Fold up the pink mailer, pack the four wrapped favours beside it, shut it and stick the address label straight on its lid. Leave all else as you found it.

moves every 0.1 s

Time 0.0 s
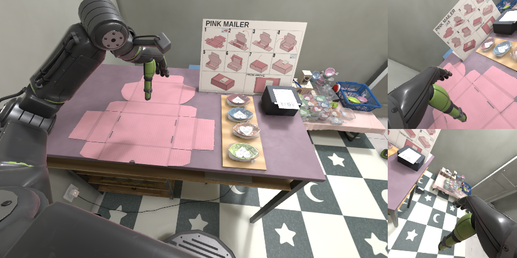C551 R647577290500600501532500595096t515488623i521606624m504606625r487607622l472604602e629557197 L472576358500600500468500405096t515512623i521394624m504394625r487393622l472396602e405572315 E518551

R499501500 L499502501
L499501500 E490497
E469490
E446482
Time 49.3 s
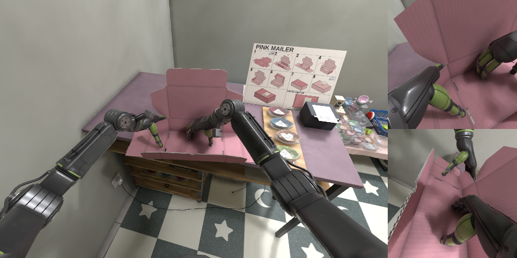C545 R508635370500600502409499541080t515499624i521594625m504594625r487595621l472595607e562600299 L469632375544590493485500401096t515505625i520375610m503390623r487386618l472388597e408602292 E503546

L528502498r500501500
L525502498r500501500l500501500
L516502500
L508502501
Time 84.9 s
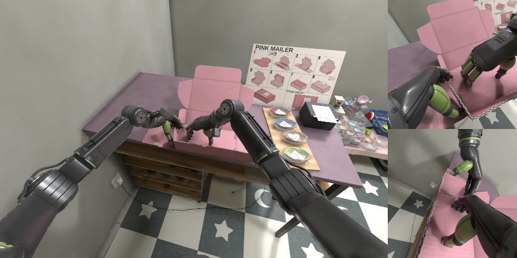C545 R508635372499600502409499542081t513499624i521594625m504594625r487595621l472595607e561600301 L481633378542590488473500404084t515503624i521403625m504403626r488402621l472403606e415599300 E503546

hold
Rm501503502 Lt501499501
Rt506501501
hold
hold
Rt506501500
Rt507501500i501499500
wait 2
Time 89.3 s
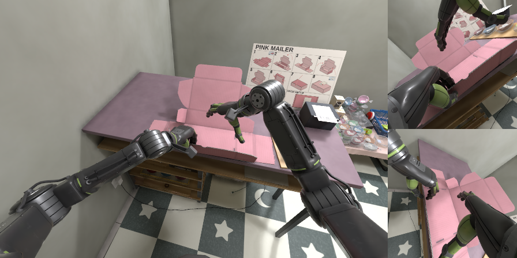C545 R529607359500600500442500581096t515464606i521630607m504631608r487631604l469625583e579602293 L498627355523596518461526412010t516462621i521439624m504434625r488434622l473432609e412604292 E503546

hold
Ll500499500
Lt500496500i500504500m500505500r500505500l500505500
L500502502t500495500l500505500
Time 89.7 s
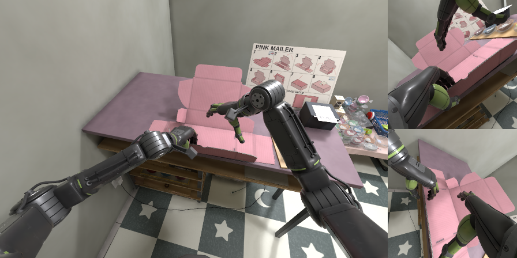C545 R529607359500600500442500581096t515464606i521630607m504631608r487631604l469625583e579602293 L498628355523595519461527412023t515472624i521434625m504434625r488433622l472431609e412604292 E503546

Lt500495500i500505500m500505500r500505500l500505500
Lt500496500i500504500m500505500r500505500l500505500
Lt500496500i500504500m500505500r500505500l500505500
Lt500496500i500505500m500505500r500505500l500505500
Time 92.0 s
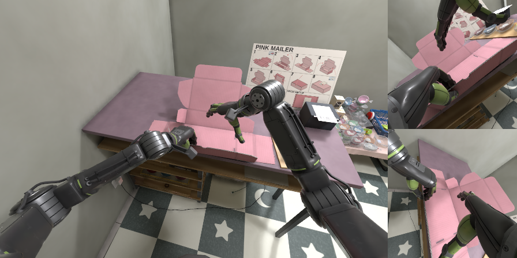C545 R529607359500600500442500581096t515464606i521630607m504631608r487631604l469625583e580602293 L498628355523595519461527412000t517460624i523446625m505449624r488452622l473450609e412605292 E503546

hold
L501502502
hold
L498502503497500501500t501474488i497516493m500505498
L494501504494501503500
L492501504493501503500
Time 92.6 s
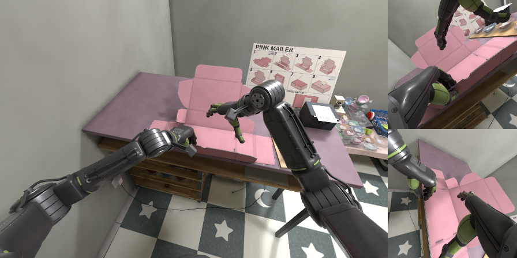C545 R529607359500600500442500581096t515464606i521630607m504631608r487631604l469625583e579602294 L497627355522596516461524411000t518460624i525447625m505449625r488452622l473450609e412603293 E503546

L492502503493501503500i494516492
L492502503494501503500
L492501504494501503500
L492501504493500503500i498515493r501505497
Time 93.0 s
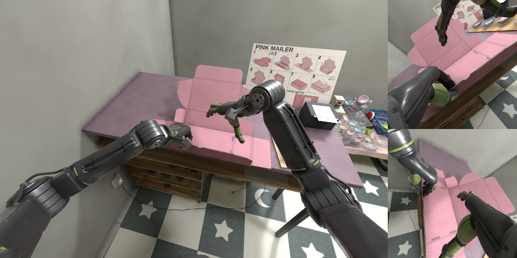C545 R529607359500600500442500581096t515464606i521630607m504631608r487631604l469625583e579602293 L493627356518598505459512410000t517460624i521447625m505449625r488452622l473450609e411600296 E503546

L491502504493500503500
L490502503495501503500
L488502501497501502500
L487501500498501501500
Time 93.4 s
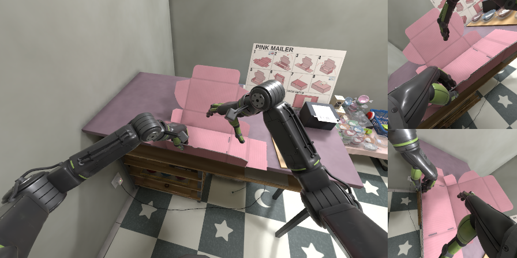C545 R529607358500600500442500581096t515464606i521630607m504631608r487631604l469625583e579602293 L488627356514599498458504409000t517460624i524447625m505449625r488452622l473450609e409597297 E503546

L486501499
L485502499
L486502499500501500500
L491502500
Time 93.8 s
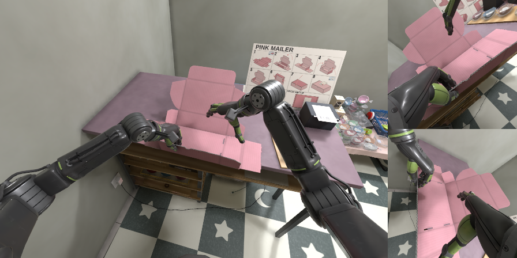C545 R529607358500600500442500581096t515464606i521630607m504631608r487631604l469625583e579602293 L482627355514599497457504410000t517460624i524447625m505449625r488451622l473450609e404596294 E503546

hold
hold
L501502502
R501502503500501500500 Lt500480491i497513494m500503498r501504498
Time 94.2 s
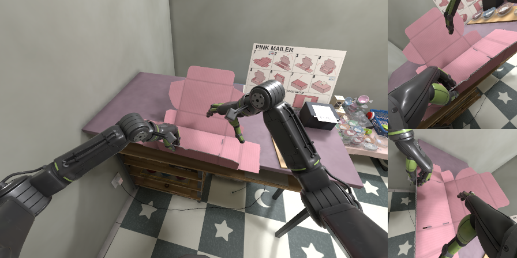C545 R529607359500600500442500581096t515464606i521630607m504631608r487631604l469625583e579602293 L481627355514599497456504410000t517460624i524447625m505449625r488452622l473450609e403596294 E503546

R506506506498507502500 L502503504498500501500t500493498i498504499m500501500r500501499
R511509509496514504500 L503503507497500502500t500501500i500499500m500499500r500499500l500499500
R514511511495517504500 L503504507498500503500t500503500i501497500m500497500r500496500l500496500
R514511512496517504500 L502505506498500503500t500504500i501495500m500495500r500495500l500495500
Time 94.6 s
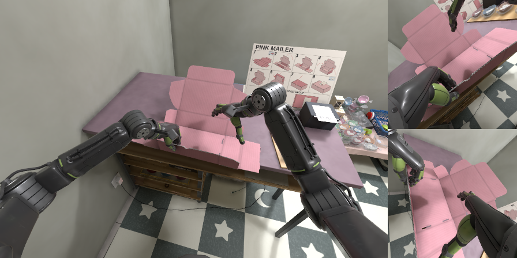C545 R533609361495600495457502590096t515464606i521630607m504631608r487631604l469625583e579604293 L481628356512599495456501410001t517463625i524446625m505448625r488450621l473449609e405595296 E503546

R514510512496517504500 L502504505497500503500t499516499i501483500m500487500r500480501l499481501
R514510512495517504500 L502503505497500503500t498531498i499478500m500475500r500469500l499474501
R514510511495517504500 L502503505498501503500t498536499i498469501m500463501r500464500l499464498
R513511511496517503500 L502502505498501502500t499531500i498466500m500468502r500470500l499472496
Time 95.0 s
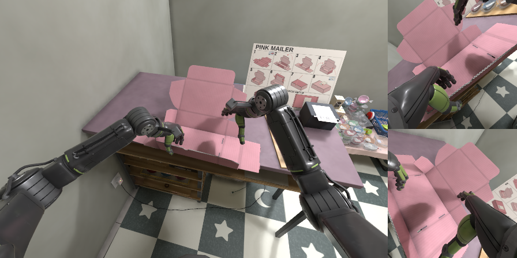C545 R538613364488599491478506597096t515464606i521630607m504631608r487631604l469625583e579605292 L482628357508599491456496410042t516485624i524427625m505428625r488425622l472426611e408595298 E503546

R513511511496517503500 L502502504498500502500i498475499m500476500r500481499l501482495
R514510511496517504500 L501503505497500503500r500488499l501490495
R514510511496517504500 L501503505497500503500r500493499l501493496
R514511511495517504500 L503502505498500502500
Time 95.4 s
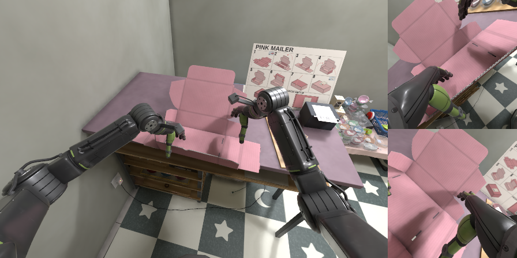C545 R544617368479597489506513599096t515464606i521630607m504631608r487631604l469625583e577605291 L482629358504599487456490411096t515509624i521398626m505398626r488398622l473402605e411594301 E503546

R514510511495517504500 L502502505498500502500
R513509510496516503500 L502502505497500503500m499499500
R508507507498510502500 L502502505497501503500
L502502504498501502500
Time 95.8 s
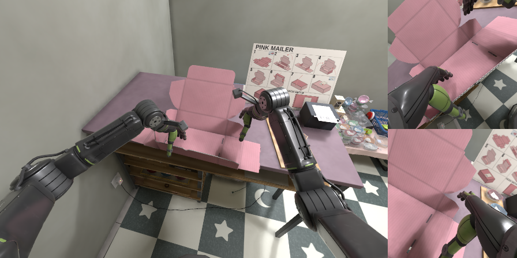C545 R549620371472595489526519595096t515464606i521630607m504631608r487631604l469625583e576605292 L483629359501599484456486411096t515509624i521398626m504397626r488396621l473401605e414593303 E503546

L499506501498500502500
L498510498497500502500
L499512498497500501500
R500502503 L500513499497500501500
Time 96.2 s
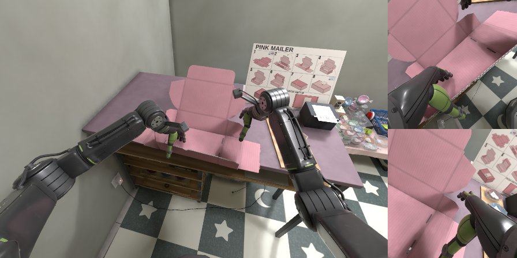C545 R549620371471595489527519595096t515464606i521630607m504631608r487631604l469625583e576605292 L482632358498598480456481412096t515509624i521398626m504397626r488396621l473401605e414593303 E503546

L500515499
L499517499
L498522497498500501500m501499500
L498526497
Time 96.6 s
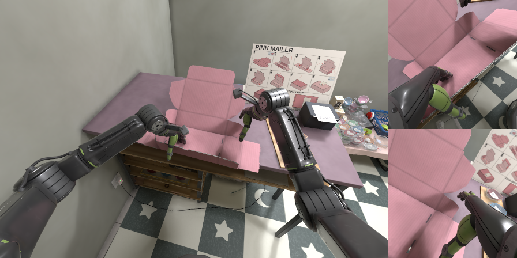C545 R549620372471595489527519595096t515464606i521630607m504631608r487631604l469625583e576605293 L482634359498598483456484412096t515509624i521398626m503398624r488396621l473401605e414595303 E503546

L498526497m501498502
hold
hold
R500514505497501500500 L497523496m501496504
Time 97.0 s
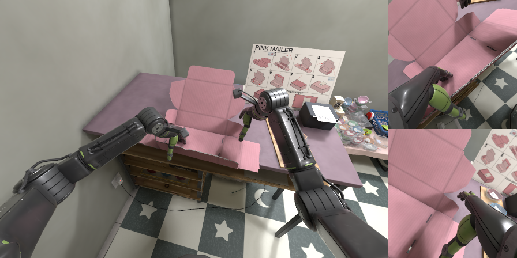C545 R549620372471595489526519595096t515464606i521630607m504631608r487631604l469625583e576605294 L483635360499599485456486411095t515509624i521399626m503400622r488396621l473401605e414595303 E503546

R500524505495501501500 Li500497499
R498525501494500501500 Lt499500500i499496499m502495505
R496518496496500501500 Lm502493505
R492509487 Li500498499m502492504
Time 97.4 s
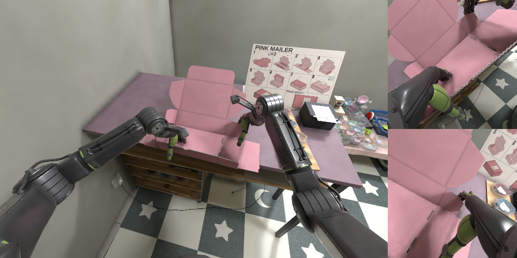C545 R548628371470594483527525593096t515464606i521630607m504631608r487631604l469625583e574607292 L483634360499599486456487411096t515510624i521396625m504401624r488396621l473401605e414595303 E503546

R490501479499500500500 Li500501500m501491503
R487500474i500496503 Lm501490503
R486499473 Lm501489502
R487498474i501496503
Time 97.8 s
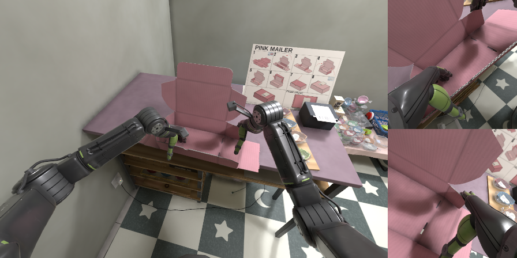C544 R543627360470594483527525593096t515464606i520631606m504631608r487631604l469625583e575612287 L482634360499599487456488411096t515510624i521397625m504400626r488396621l473401605e413595303 E503546

R488498477i501497502 Lm501488501
R489501483503500499500
R491506489508500497500 Lm501487500
R492511495512500496500 Lm501486500
